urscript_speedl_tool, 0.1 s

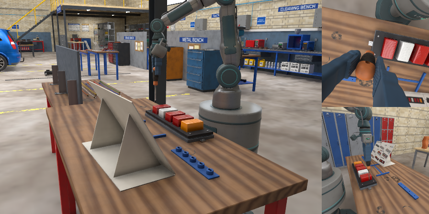R -16 199 1503, 0 100 -2, 36 -2 -93, 31. Base. Camera 1301, 0 25 97, 100 -1 0

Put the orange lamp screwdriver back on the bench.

speedl(in_tool([-0.029, -0.007, 0.009, 0.04, 0.01, -1.90]), a=5)
rq_move(194)
set_base([0.000, 0.000, 0.00])
